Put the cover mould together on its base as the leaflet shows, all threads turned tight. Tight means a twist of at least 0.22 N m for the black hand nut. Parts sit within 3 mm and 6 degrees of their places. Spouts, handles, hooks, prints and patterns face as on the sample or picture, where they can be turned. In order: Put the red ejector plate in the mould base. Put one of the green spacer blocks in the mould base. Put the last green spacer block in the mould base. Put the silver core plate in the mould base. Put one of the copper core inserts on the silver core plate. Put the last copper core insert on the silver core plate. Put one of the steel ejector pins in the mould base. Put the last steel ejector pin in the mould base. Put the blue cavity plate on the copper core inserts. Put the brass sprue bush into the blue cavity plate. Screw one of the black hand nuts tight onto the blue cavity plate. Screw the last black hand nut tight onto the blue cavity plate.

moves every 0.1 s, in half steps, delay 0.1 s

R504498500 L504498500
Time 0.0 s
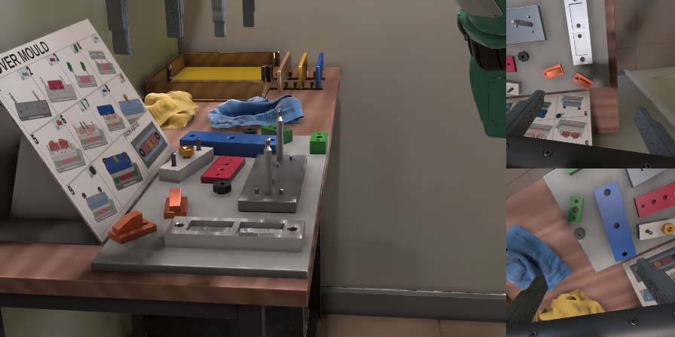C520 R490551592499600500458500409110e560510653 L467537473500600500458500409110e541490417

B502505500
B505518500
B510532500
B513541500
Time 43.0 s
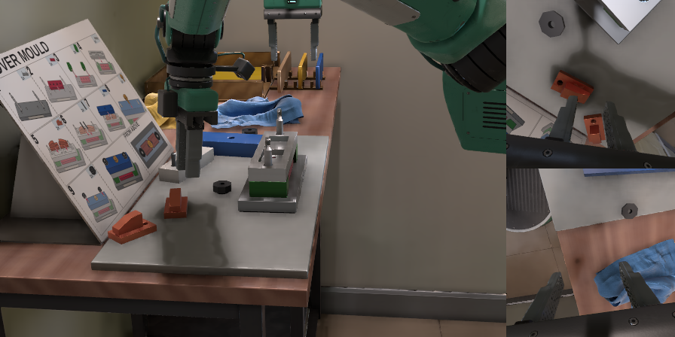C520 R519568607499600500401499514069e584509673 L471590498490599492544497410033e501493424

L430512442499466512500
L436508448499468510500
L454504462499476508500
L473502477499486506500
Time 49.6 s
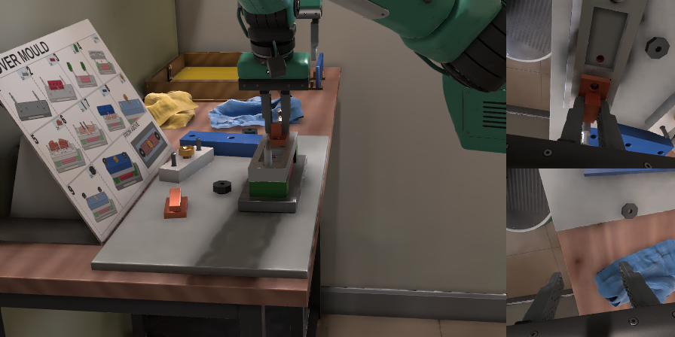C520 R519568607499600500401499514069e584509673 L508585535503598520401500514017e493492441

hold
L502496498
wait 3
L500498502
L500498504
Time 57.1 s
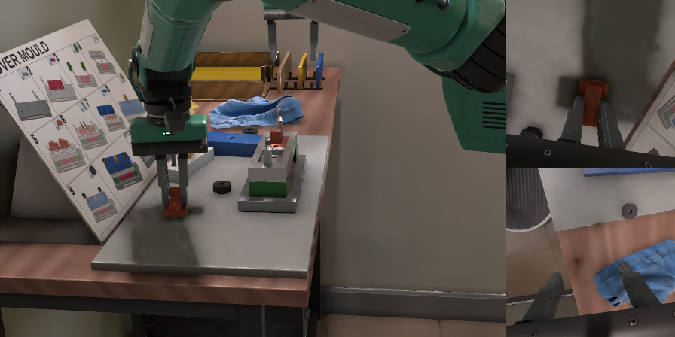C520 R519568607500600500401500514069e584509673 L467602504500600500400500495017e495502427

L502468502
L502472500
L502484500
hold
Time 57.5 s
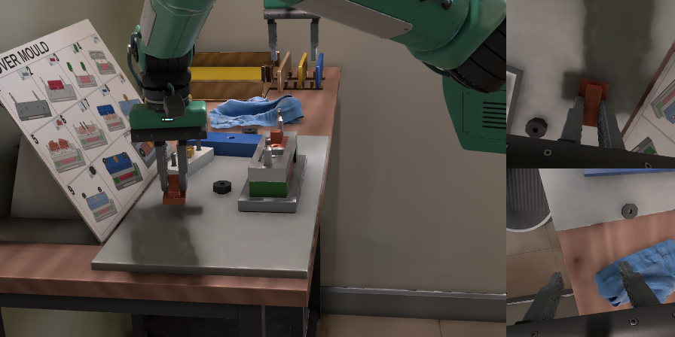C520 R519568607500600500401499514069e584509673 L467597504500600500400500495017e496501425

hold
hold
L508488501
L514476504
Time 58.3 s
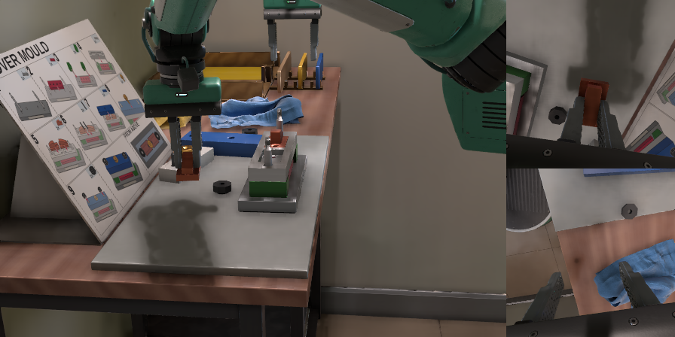C520 R519568607500600500401500514069e584509673 L474587506500600500400500498017e499497425

L578434523500512500500
L578440525500512500500
L578454525500512500500e508474515
L574470525500510500500e502478520
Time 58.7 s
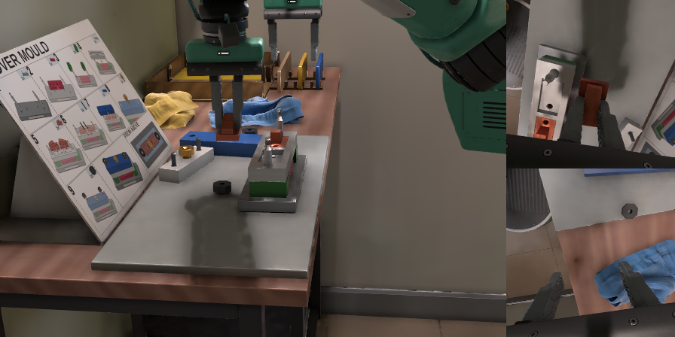C520 R519568607500600500401500514069e584509673 L490574512499600500400499507017e503489425

L564486522500508500500e497482524
L552496518500508500500e495486524
L535506512500506498500e494492519
L520514504
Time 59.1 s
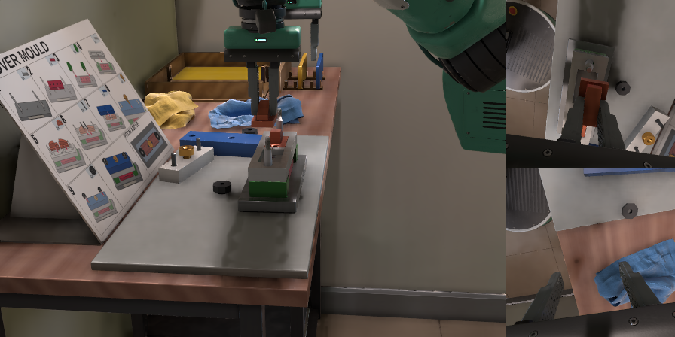C520 R519568607500600500401500514069e584509673 L503572517499600500401499514017e504485429

L510528501
L504538500
L502542500
L502538500
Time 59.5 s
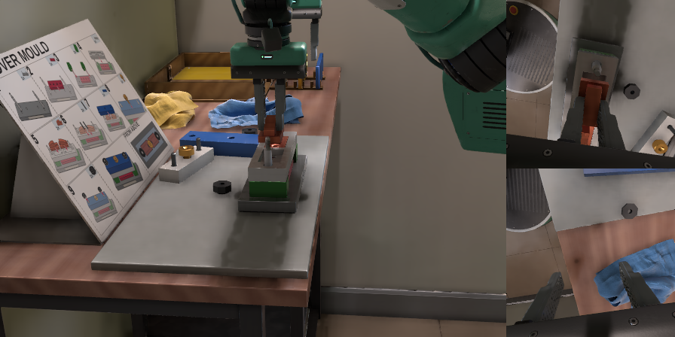C520 R519568607500600500401499514069e584509673 L505579517500600500401500514017e501485432

L502528500
L502514500
L502504498
hold
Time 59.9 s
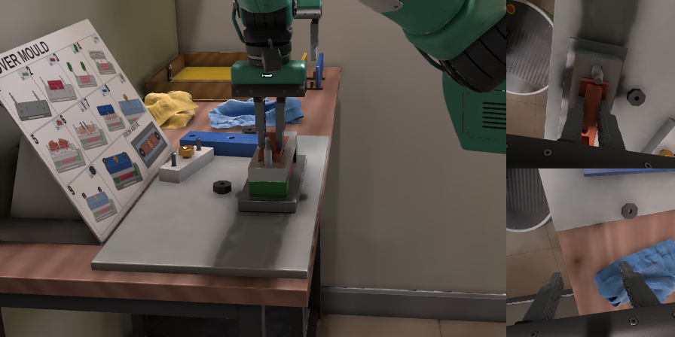C520 R519568607500600500401500514069e584509673 L505586517500600500401500514017e499487435

hold
hold
L502496502
L502498504
L502504502500502502500
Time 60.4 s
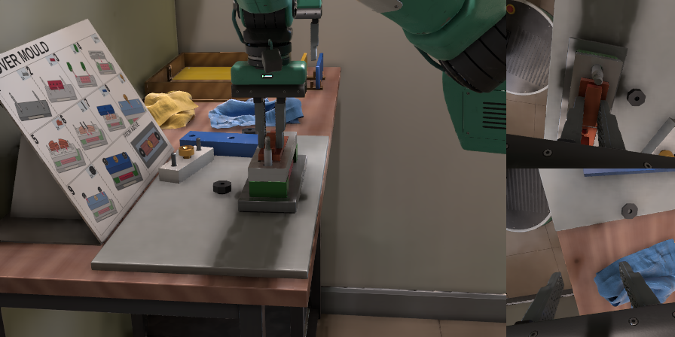C520 R519568607500600500401499514069e584509673 L505586517500600500401500514017e498487435

L502508500
L502506500
hold
hold
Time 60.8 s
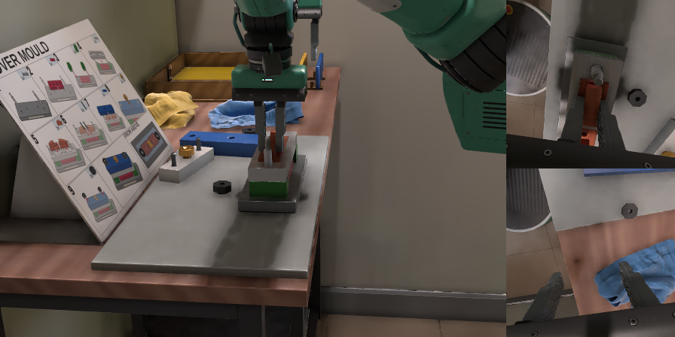C520 R519568607499600500401499514069e584509673 L504587517499600500401499515017e498487436

L502504500
L502510500
L502512500
L502512500
L502514500500500500500
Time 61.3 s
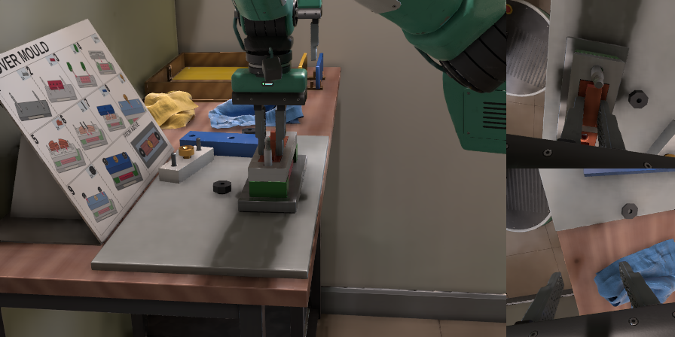C520 R519568607500600500401499514069e584509673 L504589517499600500401499515017e497488437

L502518500e487516507
L502520500e487516507
hold
hold
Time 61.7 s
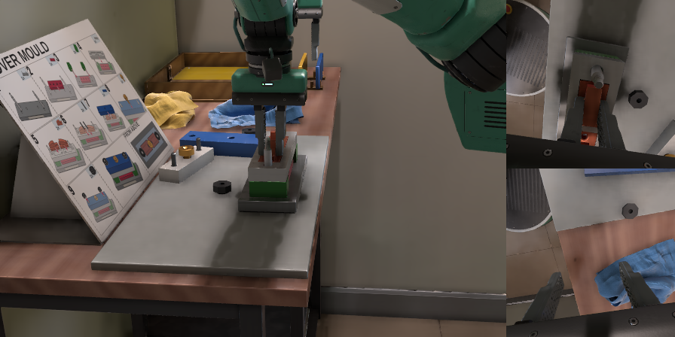C520 R519568607499600500401499514069e583509673 L504589518499600500401499515017e496489437

hold
L502508500
L502500500500500500513
L502498500
hold
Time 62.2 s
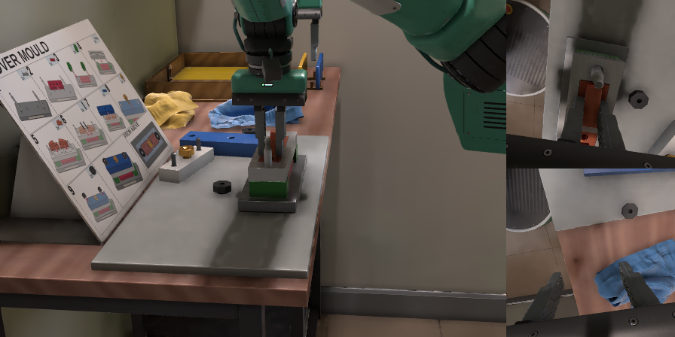C520 R519568607500600500401500514069e583509673 L504589518499600500401500515018e497489437

hold
hold
L502498498
hold
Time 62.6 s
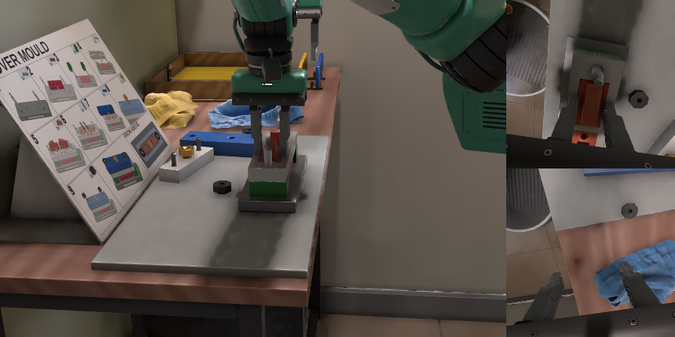C520 R519568607499600500401499514069e584509673 L504589518499600500401499515030e497489437

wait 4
L500500498
hold
hold
L502498500
hold
L502496500
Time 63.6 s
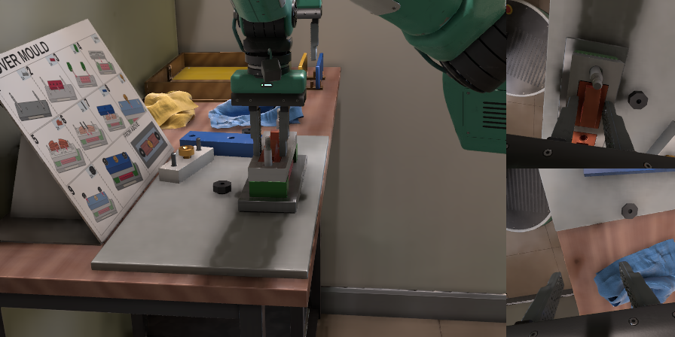C520 R519568607500600500401499514069e584509673 L504589517499600500401500515030e497489437

R493500491 L502486500
R482500480500500502495 L502470498
R466504462 L497446494500498500500
R452510446500500500487 L491428487500494500500
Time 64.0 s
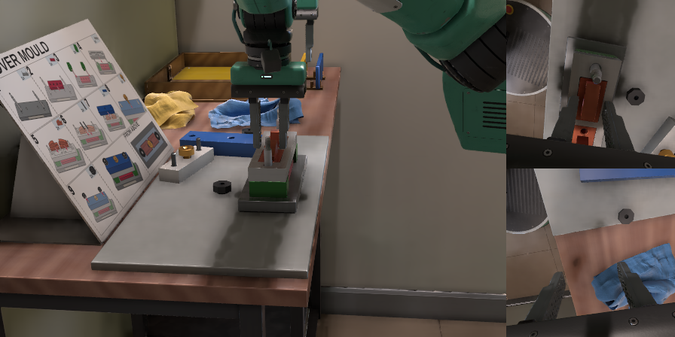C520 R516568604499600500401499514064e581509672 L504584517500600500401500515030e498487435

R441518437 L475430469502486500500
R435524434500500500487e422504441 L457440451500476500500
R433530432 L445464437500470500500
R435534432500500502487 L438484430500466500500e526544431
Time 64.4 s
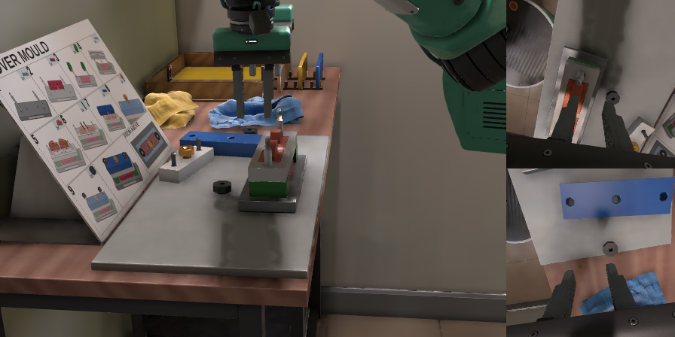C520 R502573590500600500401500514038e565509661 L497570509499600500400499501030e506487423

R435536432 L434494428500464500500e523550436
R435536434500500502495 L434498430500464500500e522544446
R435536434 L436498428500464502500e523542454
R437534434 L436498428498464502500e521540460
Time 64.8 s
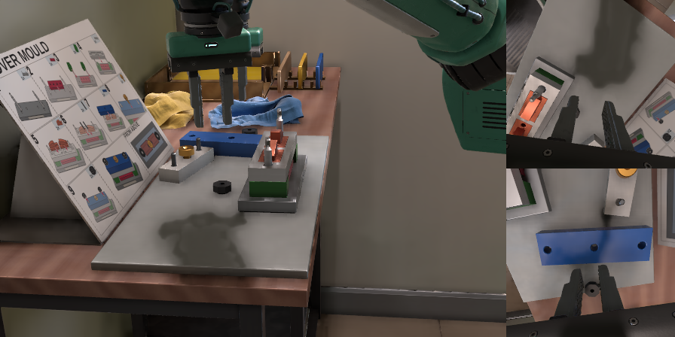C520 R487581575500600500401500514020e550514646 L482570493500600501403501474030e513497408

R441528439 L436498428498464500500
R446520445 L434498430500464502500
R460512461 L437498434500466502500
R477508475 L445496439498468500500
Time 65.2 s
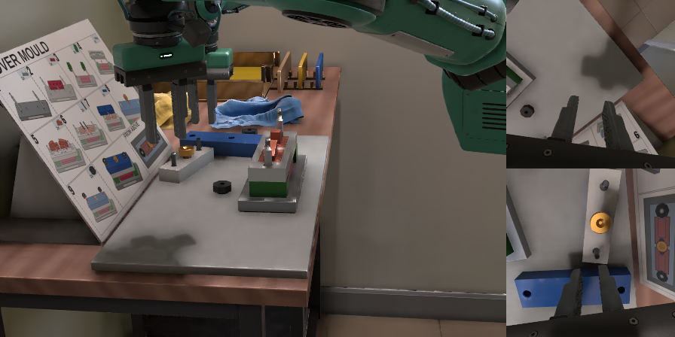C520 R474587562500600500401500514020e539519630 L467570477500600501414501449030e518506399

R491502491 L461496455498476502500
R500498500 L477496473498486502500
L491496489
L498498498
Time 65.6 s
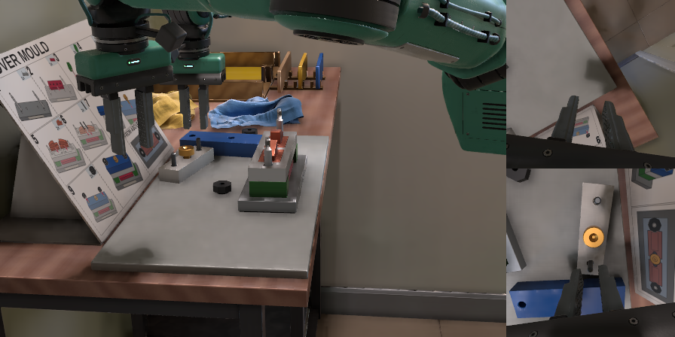C520 R472588559499600500401499514020e537521626 L459569468500600501423500436030e520509397

hold
hold
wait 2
L506496503
hold
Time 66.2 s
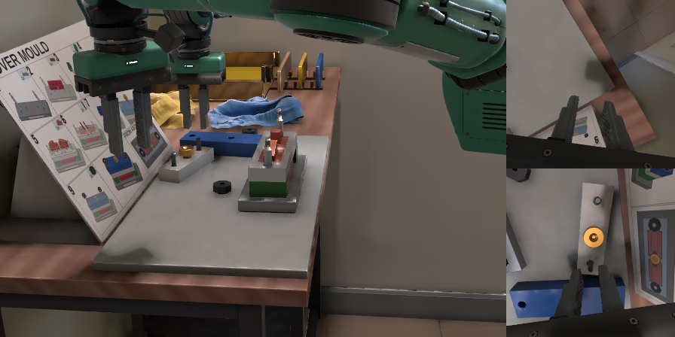C520 R472588559499600500401499514020e537521626 L459570468500600500423500436030e519509397

hold
hold
R504510502
R506524503500500498500
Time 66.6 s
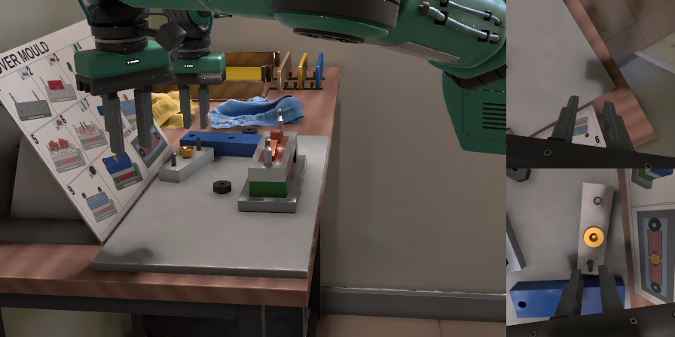C520 R472588559499600500401499514020e537521626 L459569468500600500423500437030e519509397

R506528503
R504526500
R504514500
hold
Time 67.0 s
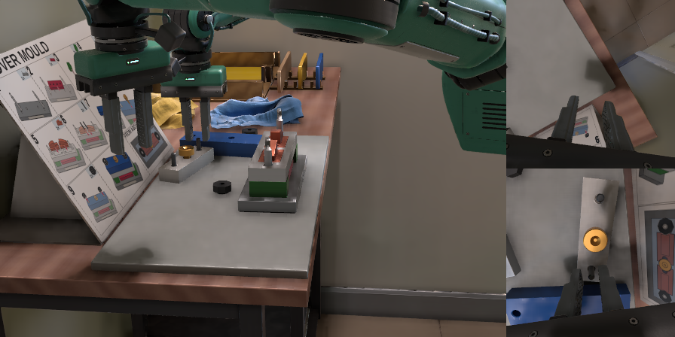C520 R472594560500600500401500514020e536524626 L459569468500600500423500437030e519509397

hold
R502498500500500502480
hold
hold
hold
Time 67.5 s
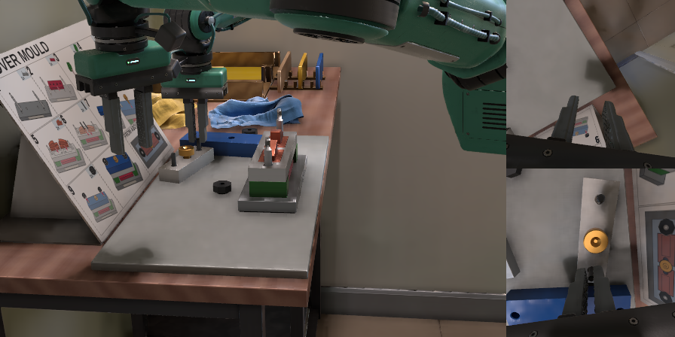C520 R472595560499600500401499514007e536524626 L459569468500600500423500437030e519509397

hold
R502492502
R502486502
R502476500
R504470500
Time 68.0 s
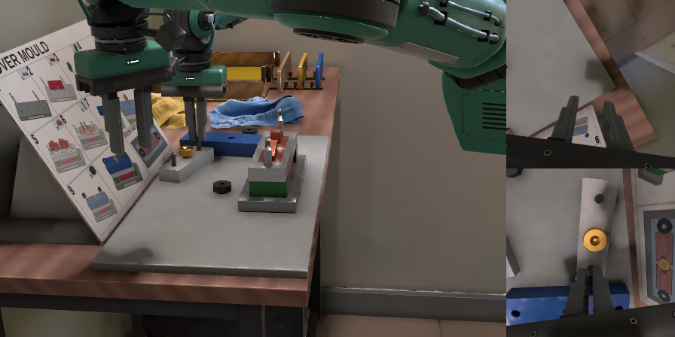C520 R472593560499600500401499514006e537524626 L459569468500600500423500437030e519509397

R504470500
R502476502
R502484502
hold
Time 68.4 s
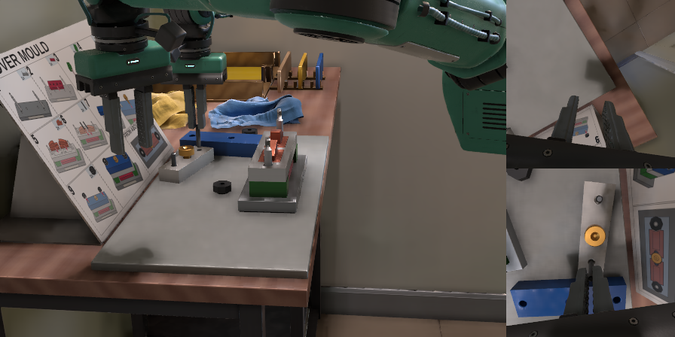C520 R472588560499600500401499514006e537521626 L459569468500600500423500437030e519509397

hold
hold
R511492493
R522484482
